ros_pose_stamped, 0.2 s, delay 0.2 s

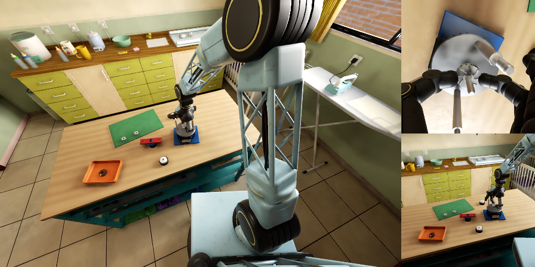R 598 276 106, 7 10 -99, 90 41 11, 30, tips 0 -27 159, 30 95 176, 0 26 159, -30 95 176. Camera 15 200 784, 61 -2 -79, -4 -100 0
pose: {position: {x: 0.5983, y: 0.2755, z: 0.1063}, orientation: {x: 0.539, y: 0.840, z: 0.061, w: 0.004}}
gripper: {position: 0.0299}
thumb: {thumb_x: 0.0000, thumb_y: -0.0274, thumb_z: 0.1585}
index: {index_x: 0.0303, index_y: 0.0954, index_z: 0.1757}
middle: {middle_x: 0.0000, middle_y: 0.0258, middle_z: 0.1594}
ring: {ring_x: -0.0303, ring_y: 0.0955, ring_z: 0.1762}

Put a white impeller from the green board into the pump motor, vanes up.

pose: {position: {x: 0.5981, y: 0.2755, z: 0.0794}, orientation: {x: 0.539, y: 0.840, z: 0.062, w: 0.005}}
gripper: {position: 0.0149}
thumb: {thumb_x: 0.0000, thumb_y: -0.0082, thumb_z: 0.1486}
index: {index_x: 0.0303, index_y: 0.0952, index_z: 0.1758}
middle: {middle_x: 0.0000, middle_y: -0.0043, middle_z: 0.1414}
ring: {ring_x: -0.0303, ring_y: 0.0954, ring_z: 0.1762}
